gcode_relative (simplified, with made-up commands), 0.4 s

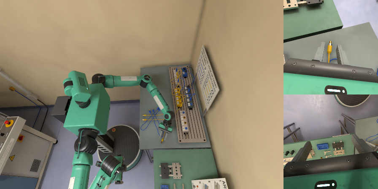R 298 -387 372, 0 0 -100, 0 100 0, 110. L 558 -113 56, -30 -63 -71, -90 44 -1, 32. Base. Camera 527 -484 1298, -10 55 -83, 99 0 -12

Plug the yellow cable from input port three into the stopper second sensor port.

T2 G91 G1 X-0.2 Y0.7 Z-6.6 A0.1 B0.0 C-0.4 S31.5
